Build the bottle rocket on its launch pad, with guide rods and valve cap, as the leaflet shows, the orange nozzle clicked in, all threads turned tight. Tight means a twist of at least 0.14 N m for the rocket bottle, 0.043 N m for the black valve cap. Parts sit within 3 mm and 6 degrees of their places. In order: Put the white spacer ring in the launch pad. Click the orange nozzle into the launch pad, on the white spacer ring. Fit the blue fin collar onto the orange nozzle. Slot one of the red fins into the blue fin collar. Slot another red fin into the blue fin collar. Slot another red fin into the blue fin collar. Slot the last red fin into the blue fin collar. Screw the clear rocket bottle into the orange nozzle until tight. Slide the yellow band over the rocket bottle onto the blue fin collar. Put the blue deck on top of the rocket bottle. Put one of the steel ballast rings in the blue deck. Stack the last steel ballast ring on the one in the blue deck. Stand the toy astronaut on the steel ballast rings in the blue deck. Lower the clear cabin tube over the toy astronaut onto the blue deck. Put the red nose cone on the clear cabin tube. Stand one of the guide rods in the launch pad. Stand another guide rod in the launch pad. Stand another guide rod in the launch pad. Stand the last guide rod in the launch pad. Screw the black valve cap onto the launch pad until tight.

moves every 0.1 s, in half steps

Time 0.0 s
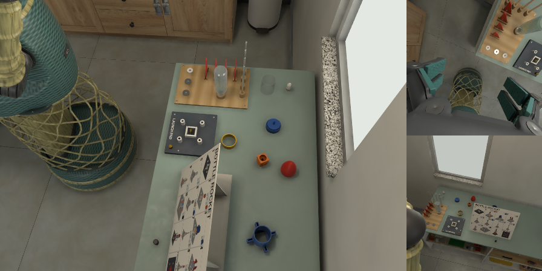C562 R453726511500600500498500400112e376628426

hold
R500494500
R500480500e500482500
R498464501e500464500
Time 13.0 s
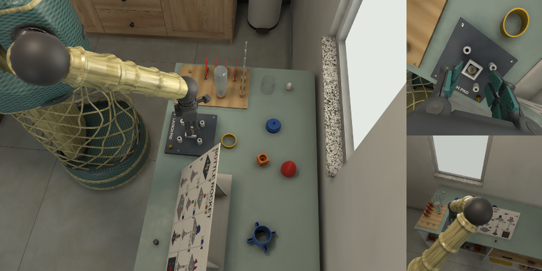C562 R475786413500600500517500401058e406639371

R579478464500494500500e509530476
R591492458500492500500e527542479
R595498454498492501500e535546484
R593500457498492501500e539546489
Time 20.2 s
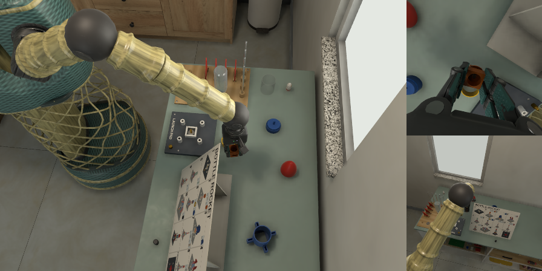C562 R511787389500600499400500490033e429644392

R428470582501514502500
R419470575501516502500
R412470567501514502500e455440544
R407472556501514502500e449442536
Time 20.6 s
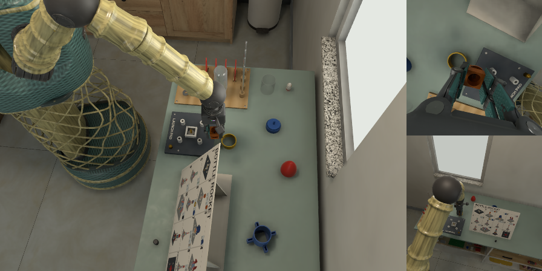C562 R493781405501600499400501501033e421630404

R404474548501514502500
R405478544501514502500
R414486539501512502500
R441510526501508502500
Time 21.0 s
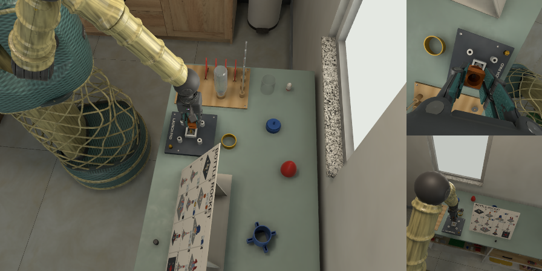C562 R474778414501600499401501511033e410619413

R470534512
R492544502
R498538501e527520491
R499522503
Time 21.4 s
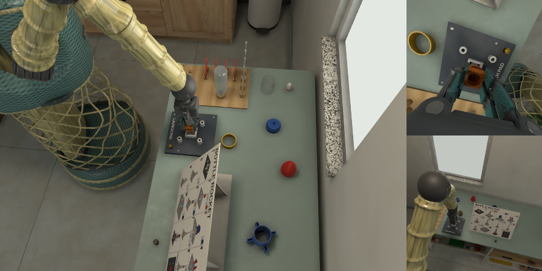C562 R472786414499600499401499512033e415622414

R498512501
R501504502499500498500
hold
hold
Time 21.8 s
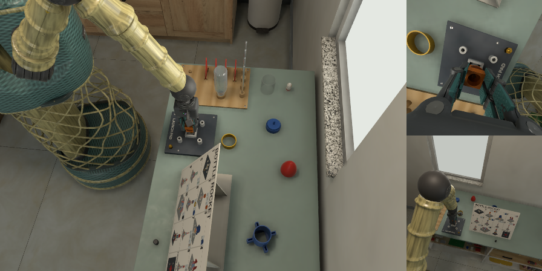C562 R472787414500600499401500512033e417622414

hold
R500500500
hold
hold
hold
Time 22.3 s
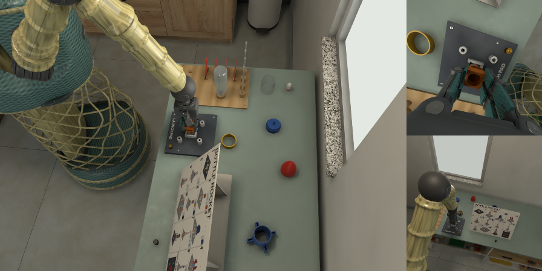C562 R472787414500600499401500512033e417623414

R500502500
R499506498502500499500
R501508497
R500510500
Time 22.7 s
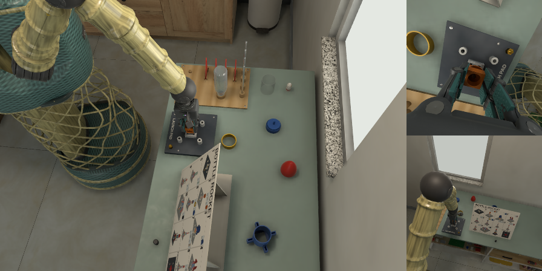C562 R472789414500600500401500512033e417623413

R501510502
R501510502
R500510500
R500510500
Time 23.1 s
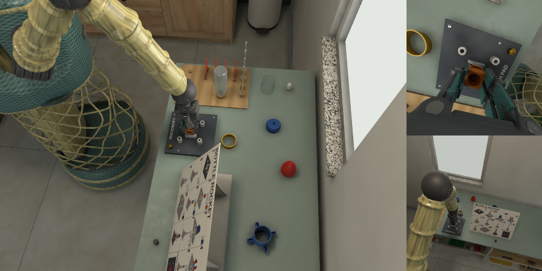C562 R472791414500600500401500512033e419625413

R500512500499500498500
R500514500
R500514500
R500514500
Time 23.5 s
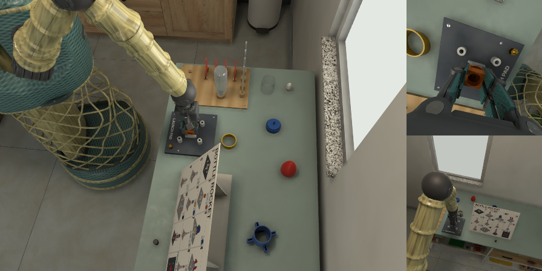C562 R472793414501600500401501512033e421626413

R500516500
R500518500
R500522500
R500520500
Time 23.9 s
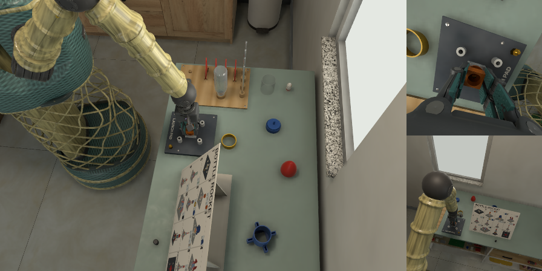C562 R472795414501600500401501512033e423627414

R500500500
hold
hold
hold
hold
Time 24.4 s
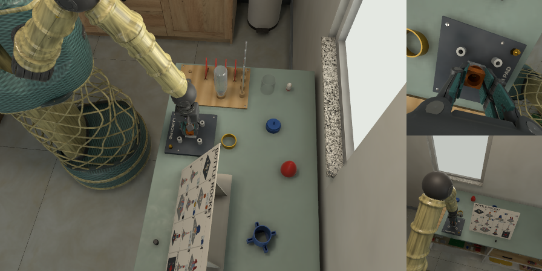C562 R472795414501600500401501512033e422627414

hold
hold
R502496499
R501494497500502500500
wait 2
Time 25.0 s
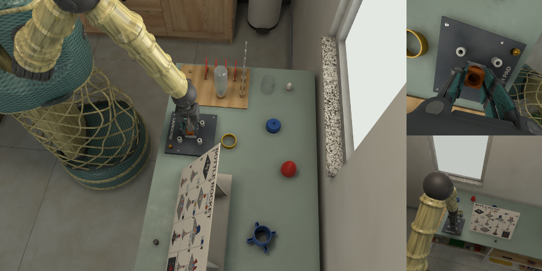C562 R472795414500600500401500512033e422627413

hold
R498498501500500500500
hold
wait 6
R500498500500500500517
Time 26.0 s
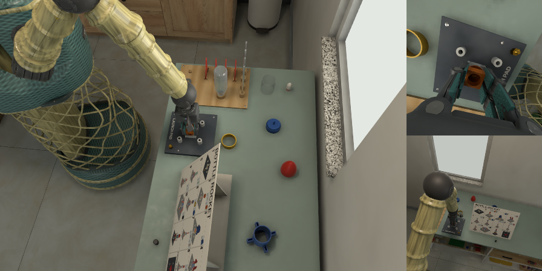C562 R472795414501600500401501512033e422627413

hold
hold
hold
R501496502
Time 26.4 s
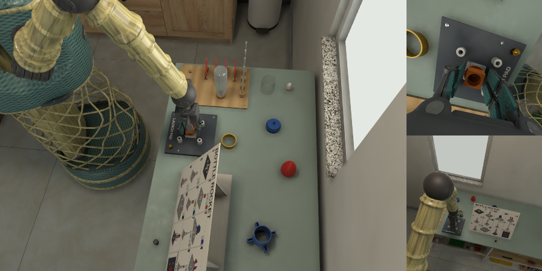C562 R472794414501600500401501512050e422627413

R500478500498500501500
R502458499498500501532
R509444495
R524444484
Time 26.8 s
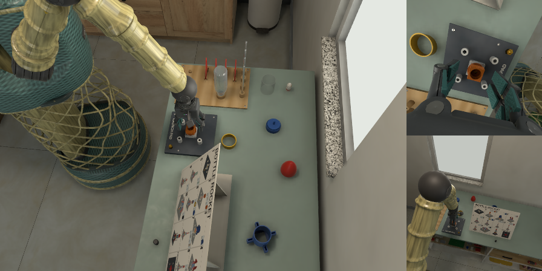C562 R474785413501600500401501513080e416622414

R554466466
R580488449e517526463
R592498440e530538457
R594498440e533540460
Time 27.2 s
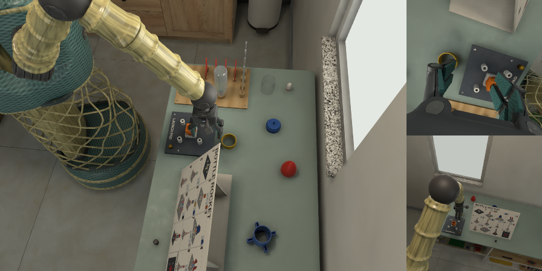C562 R491782401500600500401500512082e418626406

R590496441e535544465
R593496442e536546467
R593498442e536548469
R591500439e537552471
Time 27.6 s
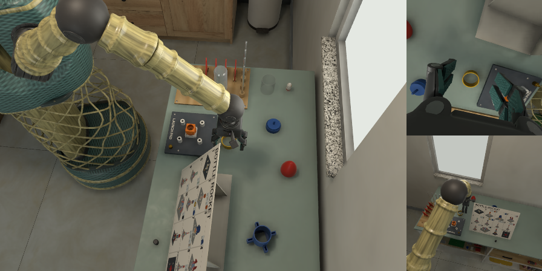C562 R511781389500600500401500512082e426636399

R588498433e536554469
R581496427e531554467
R564496414e523552461
R547498405e513548456
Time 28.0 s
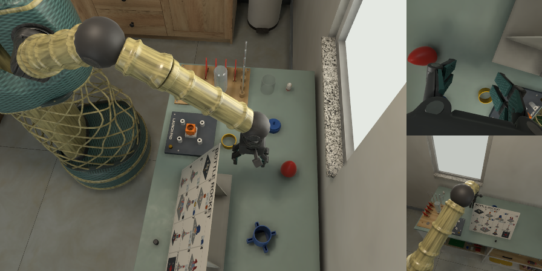C562 R527780371499600500401499512082e433649391

R527498396e503542451
R513498393e496538449
R507496393e494538449
R507496393e495542451
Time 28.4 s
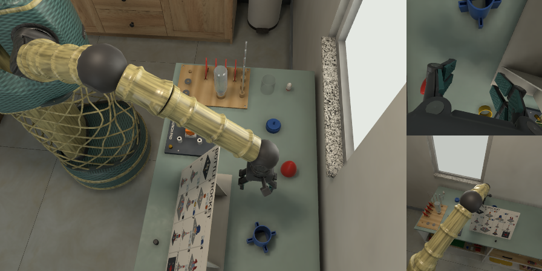C562 R531780347500600500401500512082e433658379

R506498391497500499500e496546455
R506496391e501550458
R506496391e503556459
R508498394e505560463
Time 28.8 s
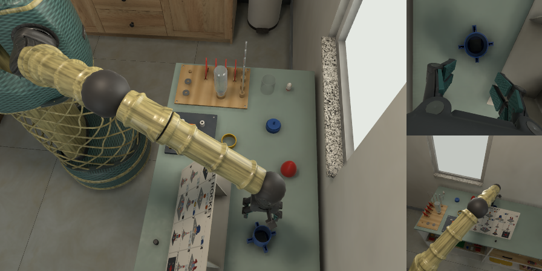C562 R532779326500600500401500512082e433670370

R504510410
R505520431
R502528461
R501530489
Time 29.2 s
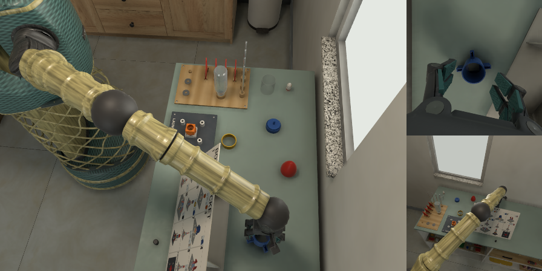C562 R534785309500600500401500512082e435682365

R499520504
R497506509
hold
hold
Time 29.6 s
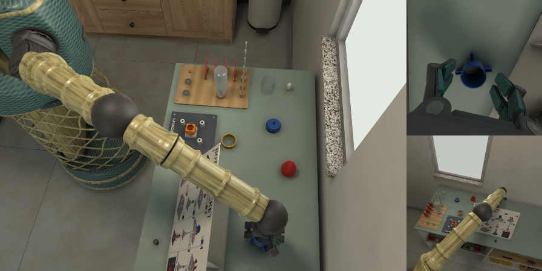C562 R534787309500600499401500512082e435681365

hold
R499496509
hold
hold
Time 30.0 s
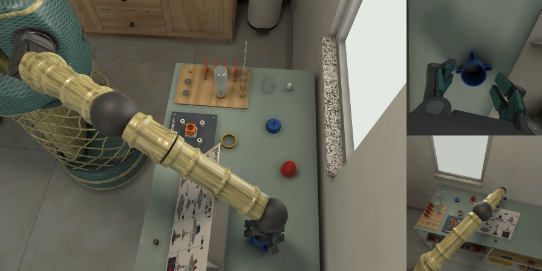C562 R533787310500600499401500512082e434679366

hold
hold
R498506501
hold
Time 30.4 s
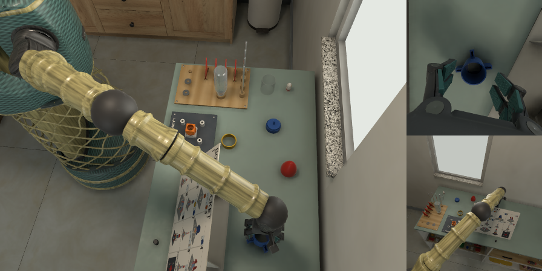C562 R533786311500600499401500512082e435680365

hold
hold
R499520498
R500534500
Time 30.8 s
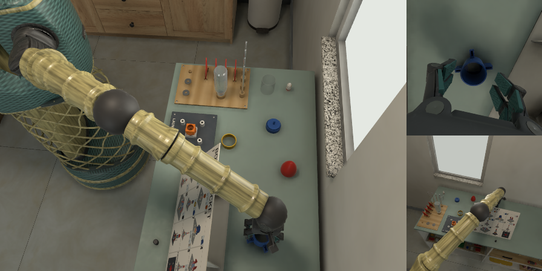C562 R533789311500600499401500512082e436684365

R501540497
R499536498
R499524503
R499512504499498498500
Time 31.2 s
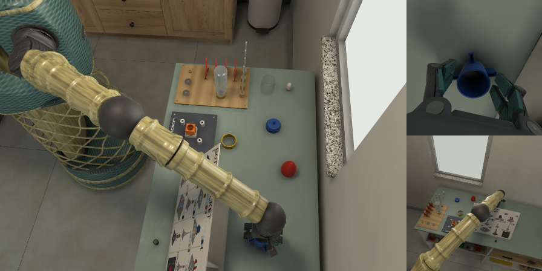C562 R534797310500600499401500512082e437688365

R500500506
hold
hold
R496494508500500500469
